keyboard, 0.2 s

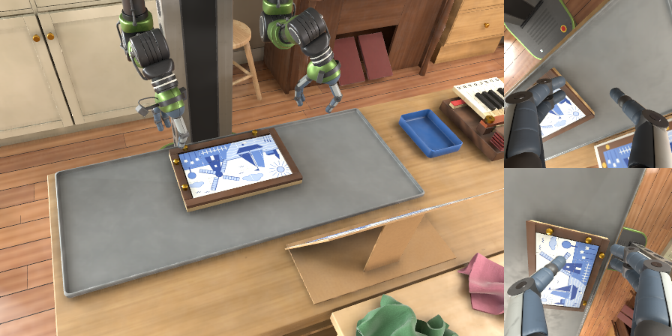R -178 785 842, -4 100 4, -63 -5 77, 65, tips 0 -42 146, 12 40 147, -12 41 146. L 216 784 986, -5 100 2, 93 5 -37, 65, tips 0 42 146, 12 -41 147, -12 -41 147. Base. Camera 1704, 3 73 68, 100 -4 0

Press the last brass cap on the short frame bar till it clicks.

esc
